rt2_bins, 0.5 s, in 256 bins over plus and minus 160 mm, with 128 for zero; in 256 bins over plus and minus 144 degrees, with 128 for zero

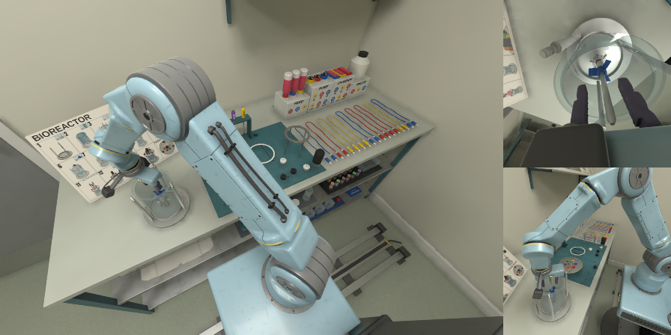R 509 296 158, 10 -6 -99, -73 -68 -3, 42. Base. Camera 8 151 710, 56 -28 -78, -45 -90 0

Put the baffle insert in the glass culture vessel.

0 130 129 128 128 128 128 107 128 128 128
